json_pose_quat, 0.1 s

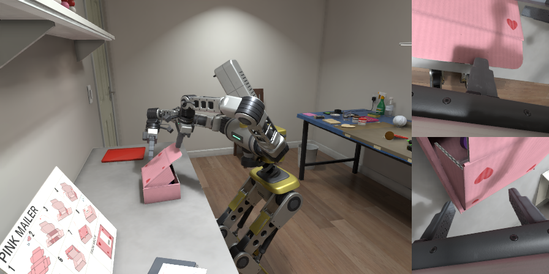R 520 -90 931, 24 46 -85, 12 86 50, 85. L 411 9 1003, 20 -28 -94, -13 -96 26, 0. Base. Camera 727 1129 1390, -36 -89 -29, -93 38 -2
{"right": {"position": [0.520, -0.090, 0.931], "rotation": [0.102, 0.091, 0.958, 0.251], "gripper": 0.085}, "left": {"position": [0.411, 0.009, 1.003], "rotation": [0.139, 0.983, -0.051, 0.110], "gripper": 0.000}, "base": [0.000, 0.000, 0.000]}

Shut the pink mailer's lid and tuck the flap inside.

{"right": {"position": [0.517, -0.082, 0.922], "rotation": [0.103, 0.091, 0.958, 0.251]}, "left": {"position": [0.411, 0.010, 1.000], "rotation": [0.137, 0.983, -0.051, 0.109]}}
